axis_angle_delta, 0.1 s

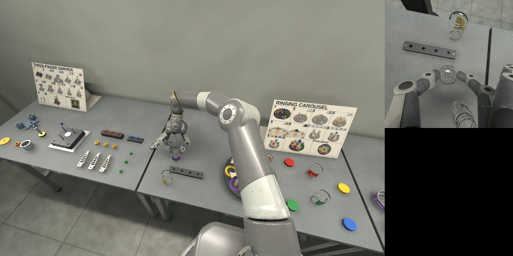R 501 398 88, -50 -5 -87, -15 99 3, 36, tips 0 -32 176, 30 121 160, 0 28 178, -30 122 160. Base. Camera 16 177 854, 64 17 -75, 25 -97 0

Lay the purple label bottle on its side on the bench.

position: 0.4 -0.5 1.1; rotation: 0.14 -0.54 -0.83 3.6; gripper: 2.1; thumb: 0.0 0.9 -0.2; index: 0.0 -1.0 0.8; middle: 0.0 -1.2 -0.3; ring: 0.0 -0.8 0.6
base: 0.0 0.0 0.0
